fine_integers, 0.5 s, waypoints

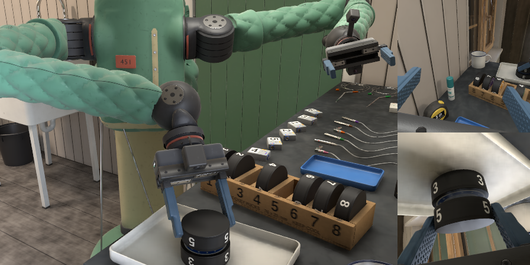R 926 158 57, 70 19 -69, -25 97 1, 72. L 604 521 232, 98 -18 -11, -20 -95 -25, 110. Camera 1459 122 397, -94 5 -34, 5 100 0
92643,15841,5663,-2946,23187,1388,7174,60434,52061,23151,-22465,4985,-20600,11000

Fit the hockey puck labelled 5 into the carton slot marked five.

91845,16733,12822,2996,23804,4752,6212,60384,52052,23176,-22444,4993,-20606,11000
